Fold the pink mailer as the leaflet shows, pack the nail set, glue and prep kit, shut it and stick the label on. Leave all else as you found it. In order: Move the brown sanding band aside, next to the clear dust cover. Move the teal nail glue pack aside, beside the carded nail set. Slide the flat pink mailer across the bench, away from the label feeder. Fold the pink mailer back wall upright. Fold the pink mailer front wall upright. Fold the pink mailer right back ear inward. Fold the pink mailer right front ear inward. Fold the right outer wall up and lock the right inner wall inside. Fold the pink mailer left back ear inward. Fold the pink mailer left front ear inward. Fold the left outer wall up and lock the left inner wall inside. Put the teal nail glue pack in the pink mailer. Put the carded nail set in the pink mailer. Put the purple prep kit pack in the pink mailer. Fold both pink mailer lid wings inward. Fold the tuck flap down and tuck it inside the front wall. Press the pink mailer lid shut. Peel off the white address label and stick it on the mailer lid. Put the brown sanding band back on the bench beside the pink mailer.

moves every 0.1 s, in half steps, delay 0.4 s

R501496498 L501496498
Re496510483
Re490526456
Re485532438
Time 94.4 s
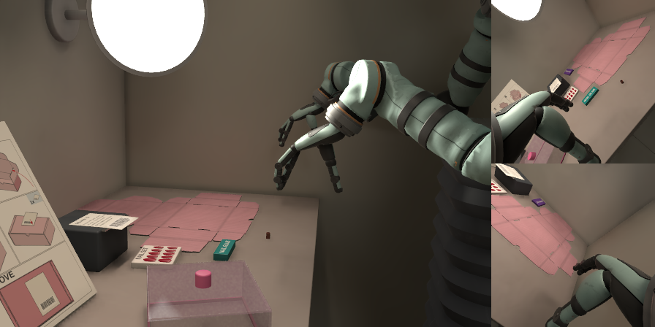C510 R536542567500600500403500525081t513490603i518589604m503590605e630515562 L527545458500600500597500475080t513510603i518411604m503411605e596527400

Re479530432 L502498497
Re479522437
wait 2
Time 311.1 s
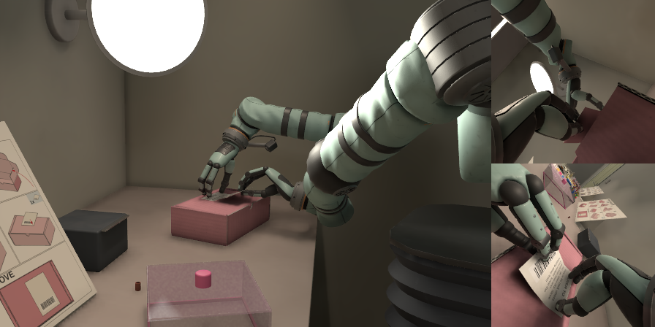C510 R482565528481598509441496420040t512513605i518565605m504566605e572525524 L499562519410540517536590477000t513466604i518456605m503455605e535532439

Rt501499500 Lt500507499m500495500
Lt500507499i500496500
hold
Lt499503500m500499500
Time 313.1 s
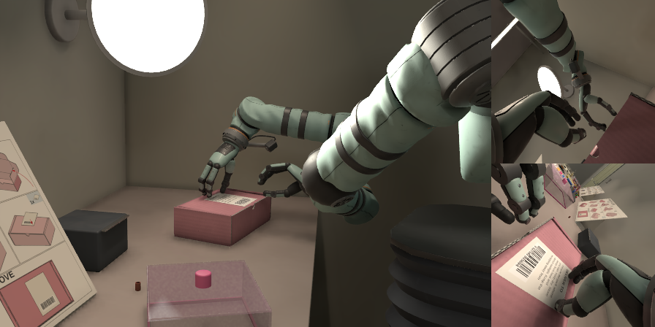C510 R482565528482598509440497420040t513513604i518565605m504566605e572524524 L511559514410540518536590477013t512474604i518448605m503448605e533536435

R502500497t499499500 L499496494501498498500t500504500i500495500m500496500
R507482493499494502500 L500486478500496493500t500505500m500495500
R518468487499492502500 L497478460496496483500
R541474476 L482482446495498475500
R558490468t500500499 L468488439493500470500
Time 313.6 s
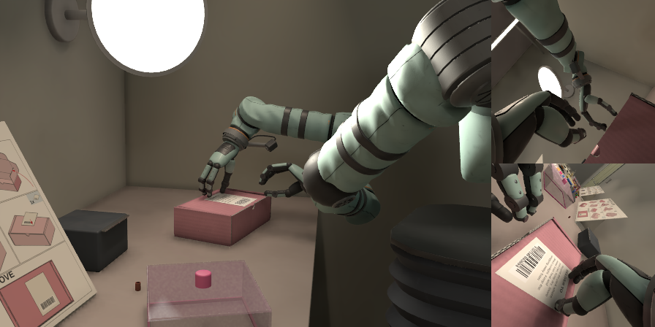C510 R482565528482598509440497420040t513513605i518565605m504566605e572524524 L512559513410540517536590477013t512474604i518448605m503447605e533536435

R540506478 L458492435493502467500e433504438
R513518491 L453496437493502467500e437498436
R499520497 L448498436494500465500e443498433
R501516498 L448498436492500464500
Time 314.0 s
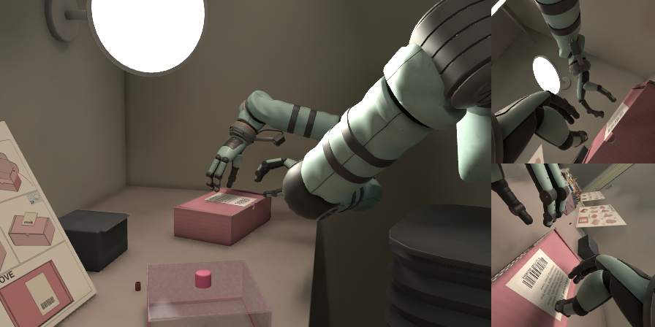C510 R490561523481598509443496418041t512512605i518565605m504566605e580530528 L508556503419557514553581474023t512479604i518443605m503443605e522540424

R502508497 L451498436491502466500
R502494497 L453500437493502467500e455484429
R503478499t501501501 L450504437493502470500e455476429
R507466497 L447506438494502472500e458472428
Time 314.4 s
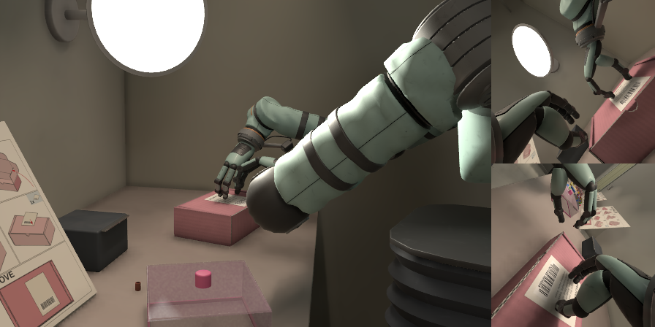C510 R492565523481598508443496418041t512512604i518565605m504566605e582533527 L497557489438578511572562469023t512479604i518443605m503443605e508540409

R534476484 L447510438495500475500e462470426
R554492475 L445514437495500478500e466464426
R540506483 L447516438495502478500e471460427
R514518493 L445516437495502478500e477458428
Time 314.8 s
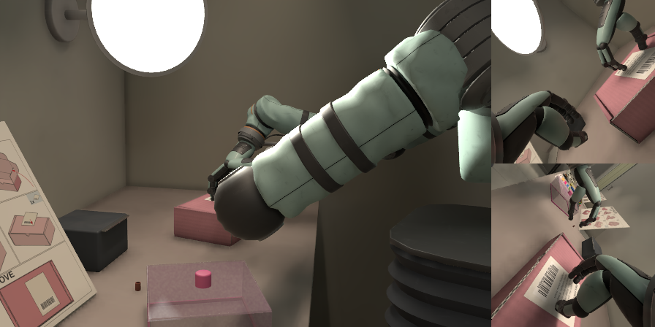C510 R492562522481598508443496418040t513513605i518565605m504566605e582532528 L487558475459591508584541464023t512479604i518443605m503443605e499536392

R501522498 L443518437496500481500e484460433
R500518500 L443518437496500481500e488460438
R501508498 L444518438495502478500
L450514444496502481500
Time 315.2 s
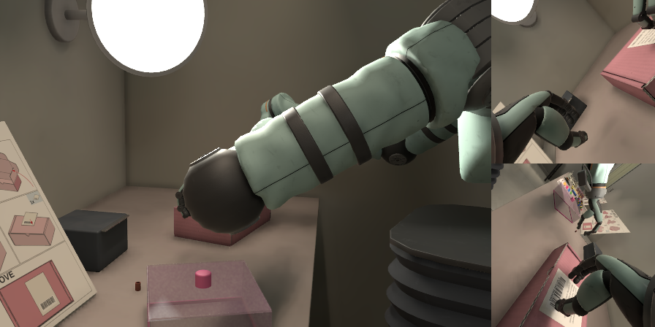C510 R500563519481598508443496418040t513513605i518565605m504566605e589536530 L475563461475597505589525462023t512479604i518443605m503443605e492527375

L473506468498500489500
Rt500500499 L494500491
hold
hold
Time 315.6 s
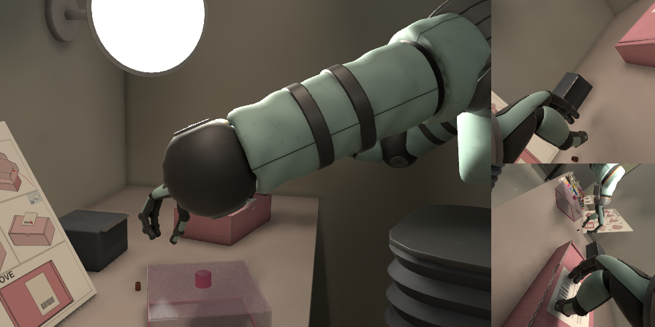C510 R499565519481598509443496418040t512513605i518565605m504566605e589537529 L463567447490600502591510460023t512479604i518443605m503443605e491519362

Rt501500500
hold
Rt501501500 L502496501
L503498502
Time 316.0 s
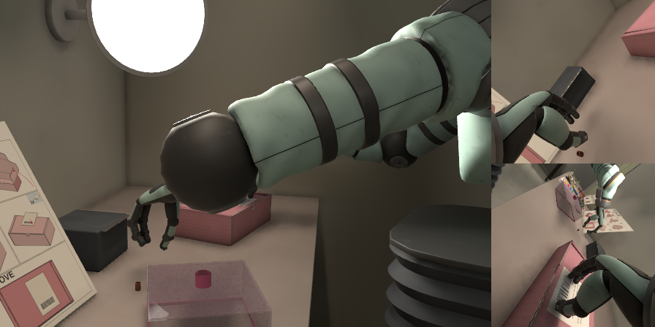C510 R499566519481598509443496418040t512513604i518565605m504566605e589537529 L462568446492600502591508460023t512479604i518443605m503443605e491518361

L503498502
Rt501501501
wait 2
R504482500 L495502485499498497500
R507458504i500501500 L486508463498494492500
R519452515496508502500t500498500i500502500m500502500 L481514452498492489500
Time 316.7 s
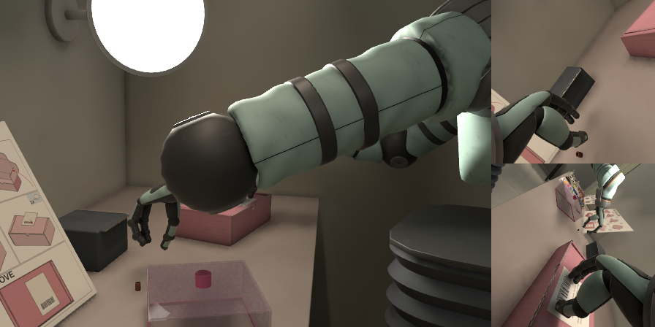C510 R499566519481598509443496418040t512513605i518565605m504566605e589537529 L462568446492600502591508460023t512479604i518443605m503443605e491519361

R536464530491520504500 L482520453499492490500
R549476543487528506500 L489526465499494494500
R554484549484530506500 L495532482
R556488550484532506500e568520508 L499532494
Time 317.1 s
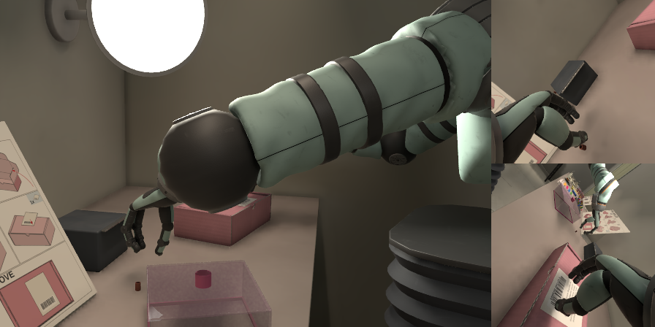C510 R501559520481598508441495419041t513513605i518566605m504566605e591535532 L459570440497600501593503464023t512479604i518443605m503443605e491517357

R557490553484532506500e567520503 L501530498t501499500i500499500
R556490550484532506500 L503522499t501495500i500503500m500504500
R557490548486532507500
R556488550486532507500 Lt500496500m500504500
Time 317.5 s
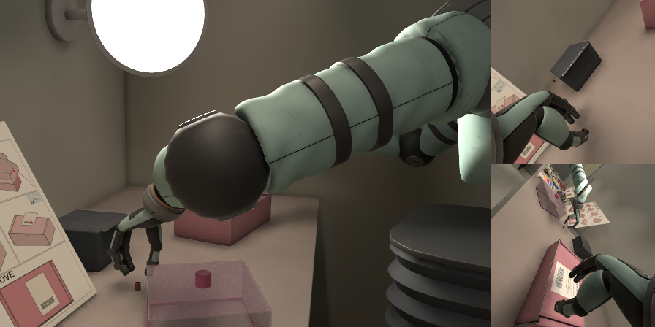C510 R512555530477597502425484436043t513512605i518567605m504568605e606539536 L457578435500600500594500466023t512479604i518443605m503443605e493519354

R556488550485532505500 Lt500496500i500503500m500504500
R556490550485530505500 Li500503500m500504500
R556490550486530507500e554510487 Lt500496500i500503500m500505500
R541492536490524505500e535510487 Lt500496500i500503500m500505500
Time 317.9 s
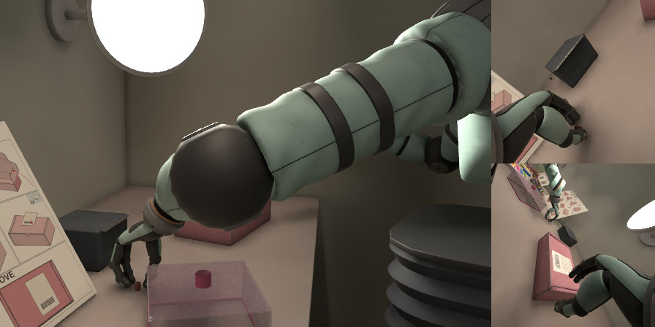C510 R523554540472596497414474456043t513512605i518567605m504568605e618541536 L457581435500600500594500466016t513475604i518445605m503446605e494520355

R519496515 Li500503500m500505500
L501498498t500496500i500504500m500505500
R499498497500500500500 Lt499501500m501500500
Li500504501
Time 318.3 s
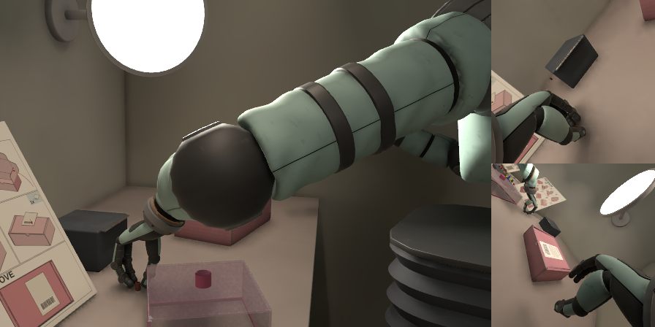C510 R535552551466594494408466481043t513512605i518567605m504568605e632543535 L457581435500600500594500466008t513471604i518449605m503451605e494520355

R501496498 Li500504501
Li500505500
Lt500495499i500502498m500502499
Lt501491498i499503498m500503499
